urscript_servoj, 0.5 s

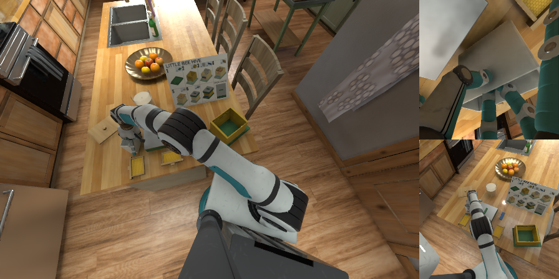R joints -76 61 62 12 43 -38, 213 745 113, -8 29 -95, -25 92 30, 0, tips 0 -6 144, 99 -32 140, 6 6 147, -4 5 150, -101 -33 139. Torso joints 855. Base. Camera -1 210 858, 40 12 -91, 29 -96 0
servoj([-1.3195, 1.0624, 1.0751, 0.2178, 0.7448, -0.6615])
rq_move(255)
set_thumb([0.000, -0.006, 0.144])
set_index([0.099, -0.032, 0.140])
set_middle([0.006, 0.006, 0.147])
set_ring([-0.004, 0.005, 0.150])
set_little([-0.101, -0.033, 0.139])
set_torso([0.855])
set_base([0.000, 0.000, 0.0000])

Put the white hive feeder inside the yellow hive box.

servoj([-1.3189, 1.0287, 1.0771, 0.2116, 0.7766, -0.6531])
rq_move(215)
set_thumb([0.000, 0.017, 0.126])
set_index([0.100, -0.033, 0.139])
set_middle([-0.011, -0.016, 0.125])
set_ring([0.015, -0.021, 0.126])
set_little([-0.094, -0.030, 0.143])
